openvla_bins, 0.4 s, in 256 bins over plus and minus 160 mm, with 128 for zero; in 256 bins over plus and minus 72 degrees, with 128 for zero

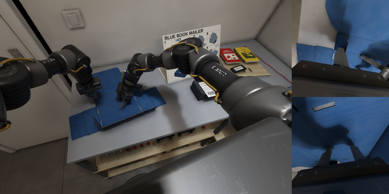R -156 32 792, -43 69 58, 42 73 -55, 59. L -289 -8 753, -3 52 86, 91 -35 24, 0. Base. Camera 669, 0 -60 -80

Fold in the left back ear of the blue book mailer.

128 128 128 128 128 128 139 146 141 158 132 132 125 0 128 128 128
